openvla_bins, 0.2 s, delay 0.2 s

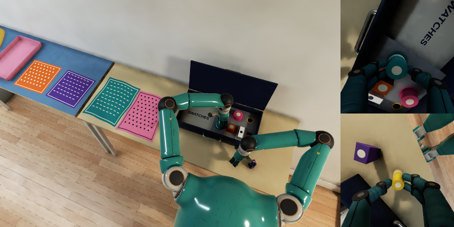R 365 253 1301, 4 49 87, -78 56 -28, 20, tips 0 -19 145, 12 18 147, -12 18 147. L 293 52 1399, 7 49 87, -13 -86 50, 37, tips 0 28 145, 12 -27 147, -12 -27 147. Base. Camera 1329, -4 -50 -87

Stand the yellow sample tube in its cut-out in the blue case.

128 128 129 128 128 128 5 128 134 126 128 124 126 128 124 126 128 132 135 128 128 128 47 128 128 128 128 128 128 128 128 128 128 128 128
